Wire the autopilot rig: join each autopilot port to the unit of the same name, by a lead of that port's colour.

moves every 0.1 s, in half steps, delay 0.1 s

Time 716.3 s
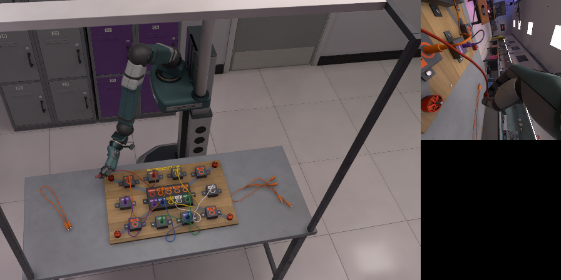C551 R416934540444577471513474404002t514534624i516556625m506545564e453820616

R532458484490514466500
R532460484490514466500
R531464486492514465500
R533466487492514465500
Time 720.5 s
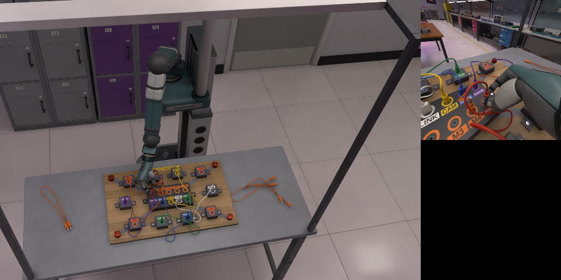C551 R473946531541583463431502428001t514534624i517556625m506544565e473823608

R497502501
R497502498
R499502497
R502502497t500507499i500493498m500501499
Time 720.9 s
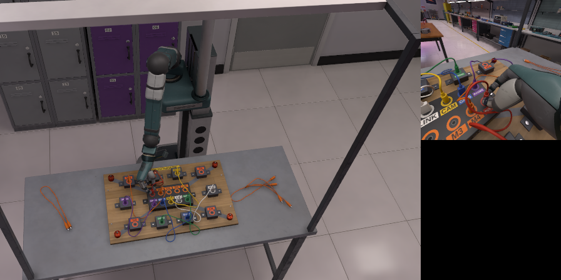C551 R472947531541583463431502428001t514534624i517556625m506544565e473823608

R505502499500498500500t500509498i501491497
R503502502t500511497i501490496
R500502504t501512496i502488495m500500499
R498504503t501513496i502486495
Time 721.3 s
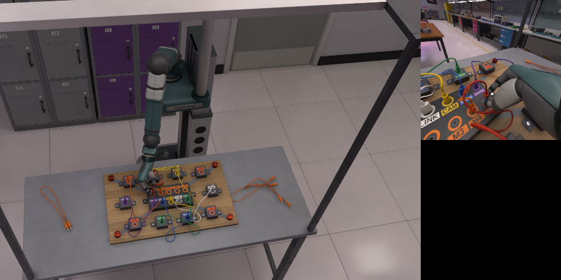C551 R473947531541583463431502428001t514535624i516556625m507545564e473823608

R497506501t501514495
hold
hold
R500504500
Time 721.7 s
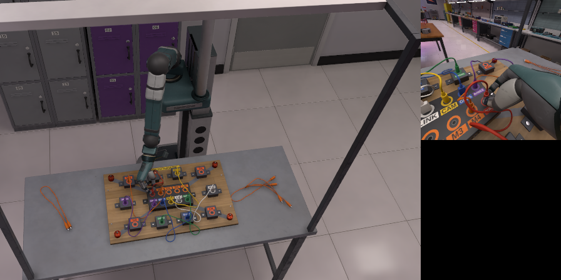C551 R473947531541583463431502428000t514535624i516556625m507545563e473824608

hold
R500502500t501512496i502488495
R500498500t501511497i502488496
R499496502t500510497i502489496
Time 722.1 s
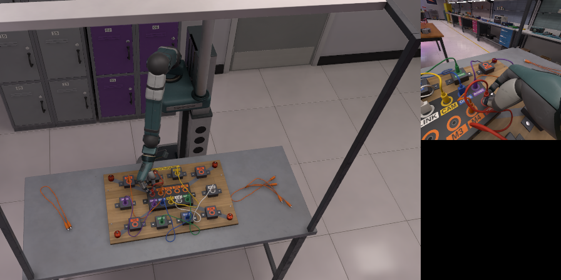C551 R473947531541583463431502428000t514535624i516556625m507545563e473824608

R496498502500500500500t501509497i502490496
Rt501506498i501494498
R495500504500502500500t501504499i501496499m500500501
R497500501i500497499m500500502
